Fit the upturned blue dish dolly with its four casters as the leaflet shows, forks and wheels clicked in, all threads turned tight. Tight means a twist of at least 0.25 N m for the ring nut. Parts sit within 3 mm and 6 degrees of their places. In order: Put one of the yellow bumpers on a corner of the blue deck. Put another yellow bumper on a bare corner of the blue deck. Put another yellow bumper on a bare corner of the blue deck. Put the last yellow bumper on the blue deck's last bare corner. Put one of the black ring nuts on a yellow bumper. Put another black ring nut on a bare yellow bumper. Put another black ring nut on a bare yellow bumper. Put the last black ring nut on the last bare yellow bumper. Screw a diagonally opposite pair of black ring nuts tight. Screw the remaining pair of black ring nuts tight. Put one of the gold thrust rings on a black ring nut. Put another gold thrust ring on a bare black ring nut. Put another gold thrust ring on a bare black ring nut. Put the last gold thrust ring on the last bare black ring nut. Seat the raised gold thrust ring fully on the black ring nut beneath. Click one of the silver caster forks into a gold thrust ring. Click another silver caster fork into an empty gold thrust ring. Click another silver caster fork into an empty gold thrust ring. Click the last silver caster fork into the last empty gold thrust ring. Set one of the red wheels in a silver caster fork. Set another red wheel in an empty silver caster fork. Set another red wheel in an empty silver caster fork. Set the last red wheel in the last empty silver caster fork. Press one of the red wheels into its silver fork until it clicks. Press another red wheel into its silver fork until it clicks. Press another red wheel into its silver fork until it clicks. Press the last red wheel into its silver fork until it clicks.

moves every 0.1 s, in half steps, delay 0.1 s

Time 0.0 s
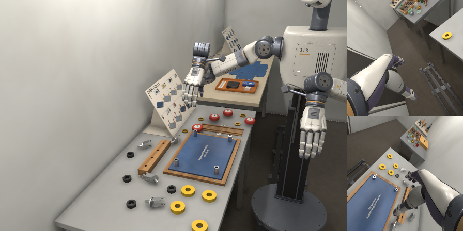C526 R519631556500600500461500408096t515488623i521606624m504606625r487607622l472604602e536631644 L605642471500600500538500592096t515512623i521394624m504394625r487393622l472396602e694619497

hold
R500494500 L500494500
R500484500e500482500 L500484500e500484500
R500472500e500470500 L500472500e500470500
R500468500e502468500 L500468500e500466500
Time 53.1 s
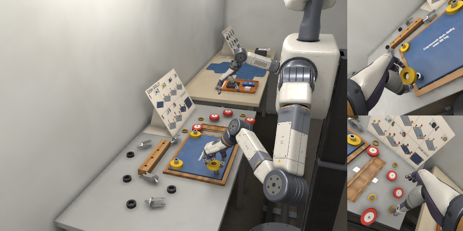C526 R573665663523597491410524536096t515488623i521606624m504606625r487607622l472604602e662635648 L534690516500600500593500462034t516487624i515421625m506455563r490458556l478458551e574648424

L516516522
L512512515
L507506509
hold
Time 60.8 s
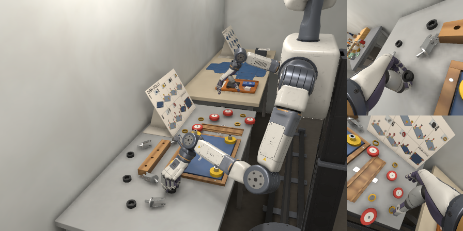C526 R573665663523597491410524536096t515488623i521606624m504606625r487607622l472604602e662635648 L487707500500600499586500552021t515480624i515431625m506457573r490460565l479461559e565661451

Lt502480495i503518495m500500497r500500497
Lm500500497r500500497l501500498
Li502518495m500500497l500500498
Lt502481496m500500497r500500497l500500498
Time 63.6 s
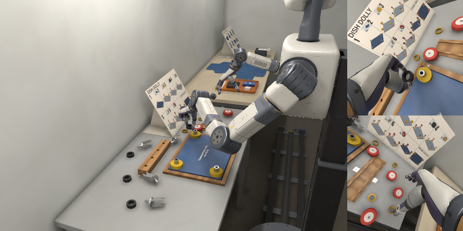C526 R573665664523597491410524536096t515488623i521606624m504606625r487607622l472604602e662635648 L512686601499600500556500417020t515479624i515432625m506455562r490457556l478458551e542651500

L501502506500502500500
hold
L500500500
hold
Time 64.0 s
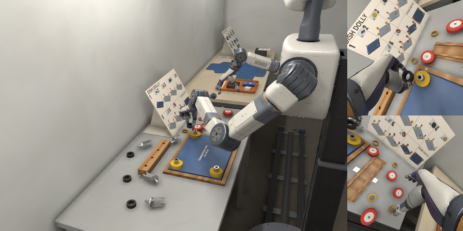C526 R573665663523597491410524536096t515488623i521606624m504606625r487607622l472604602e662635648 L512687604499600500552500415020t515479624i515432625m506455562r490457556l478458551e542650503

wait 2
L512512501
L526522505
L531528507e512510499
L527522507
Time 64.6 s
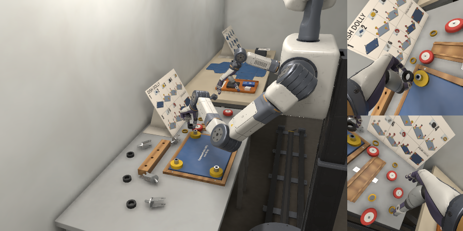C526 R573665663523597491410524536096t515488623i521606624m504606625r487607622l472604602e662635648 L514689604499600500552500415020t515479624i515432625m506455562r490457556l478458551e544651503

L520518504
L516514504
hold
L504502502
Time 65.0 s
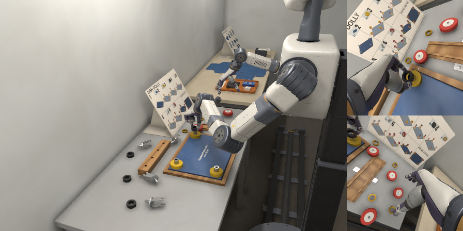C526 R573665663523597491410524536096t515488623i521606624m504606625r487607622l472604602e662635648 L519693605499600500552500415020t515479624i515432625m506455562r490457556l478458551e546652503

hold
L500500500
hold
L500502500
L500506500
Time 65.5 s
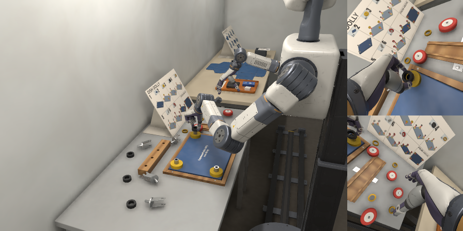C526 R573665664523597491410524536096t515488623i521606624m504606625r487607622l472604602e662635648 L519693605499600500552500415020t515479624i515432625m506455562r490457556l478458551e546652503

L500510500
L500512500
L500512500
L500512500
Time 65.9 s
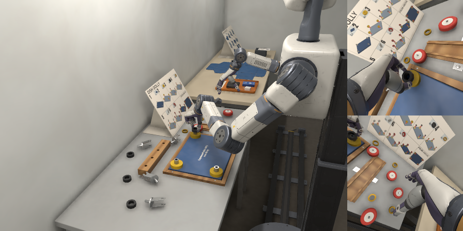C526 R573665664523597491410524536096t515488623i521606624m504606625r487607622l472604602e662635648 L519695605499600500552500415020t515479624i515432625m506455562r490457556l478458551e546653503

L500512500
L500512500
L500510500
hold
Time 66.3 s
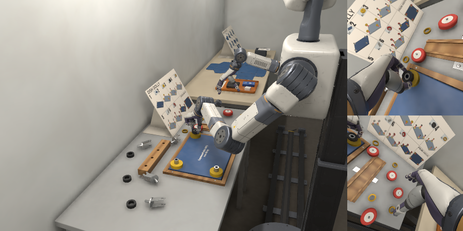C526 R573665664523597491410524536096t515488623i521606624m504606625r487607622l472604602e662635648 L519697605499600500552500415020t515479624i515432625m506455562r490457556l478458551e547653503

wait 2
Lt501486497i503514497
Lt500495499i501505499
Lt500501500i500499500
Lt500503500i499497500
Lt500505500i499495500
Lt500507500i500491500m500501505r500502504l501502503
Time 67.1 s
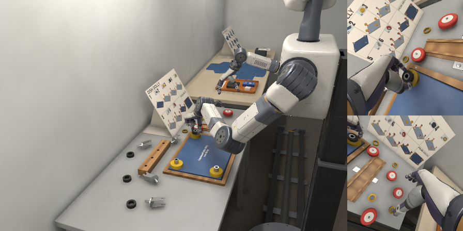C526 R573665664523597491410524536096t515488623i521606624m504606625r487607622l472604602e662635648 L519697605499600500552500415025t515482624i514428625m506455562r490457556l478458551e547653503

Lt500505500i500493500m500502507r500501503l500501503
Lt500501500i501496500m500501508r500502507l501502505
Lm500500506r500500504l500501502
Lm500500505r500500504l500500502
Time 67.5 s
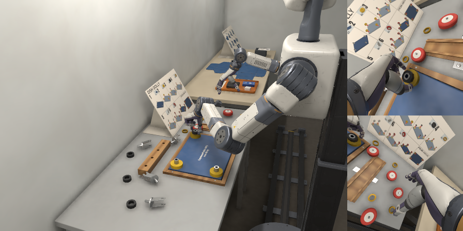C526 R573665664523597491410524536096t515488623i521606624m504606625r487607622l472604602e662635648 L519697605499600500552500415031t515485624i515421626m506456570r490459562l479460556e547653503

L498496498r500500502l500500502
L491478489500496500500m500500502r500500502
L476462475500488500500r500500502
L451466447500472500500r500500502l500500502
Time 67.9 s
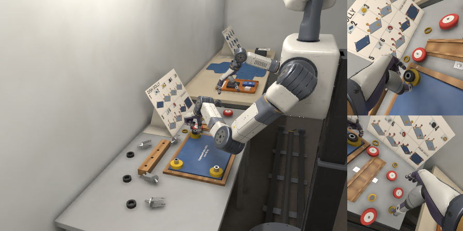C526 R573665664523597491410524536096t515488623i521606624m504606625r487607622l472604602e662635648 L517694603499600500555500416031t515485624i515421626m506457574r490459564l478460558e546653501

L428486420500458498500r500501501
L414502402500452498500r500501501
L410506400500450500500l501501501
L412504402500450500500e493502451
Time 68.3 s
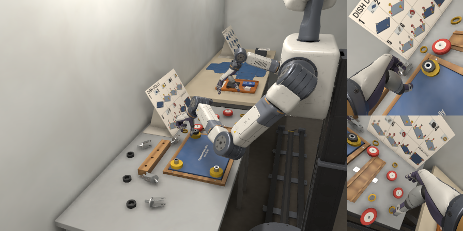C526 R573665663523597491410524536096t515488623i521606624m504606625r487607622l472604602e662635648 L504692589500600500574500432031t515485624i515421626m506456574r490459566l478460559e545654494

L412504402500450500500
L410504400500448500500
L410506398498448500500
L410504400498450500500
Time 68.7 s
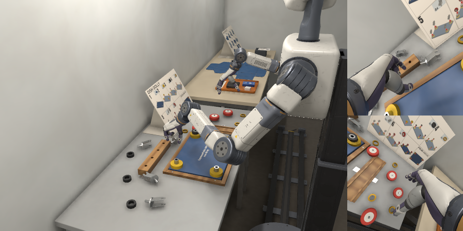C526 R573665664523597491410524536096t515488623i521606624m504606625r487607622l472604602e662635648 L487693570500600501592500461031t515485624i515421626m506456574r490460566l479461560e544655486

L410504400498450500500
L412504402500450500500e484488480
L414504402500450500500e480486484
L412504402500450502500e477482490
